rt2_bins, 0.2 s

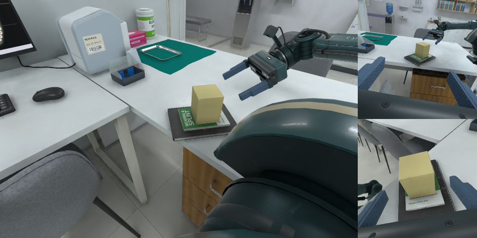R 265 -502 919, 54 68 -49, 79 -62 1, 110. L 341 63 1000, 5 -100 -7, -99 -4 -11, 110. Camera 87 -63 1160, 52 -57 -64, -74 -67 0

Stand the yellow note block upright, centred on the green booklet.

0 115 112 147 128 128 128 0 128 128 128 128 128 128 0
